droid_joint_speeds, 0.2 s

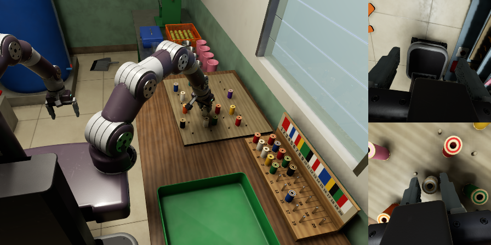R joints 47 49 27 66 0 14 0, 450 -604 64, 28 -30 -91, -73 -68 0, 34. L joints -17 54 11 79 0 36 17, 515 51 55, 0 0 -100, 0 -100 0, 94. Torso joints 774. Base. Camera -461 -263 862, 71 -18 -68, -21 -98 5

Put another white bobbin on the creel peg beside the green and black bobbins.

[0.00, 0.06, 0.01, -0.03, 0.01, -0.05, -0.01, 0.63, 0.00, 0.00, 0.00, 0.00, 0.00, 0.00, 0.00, 0.00, 0.000, 0.000, 0.000, 0.00]
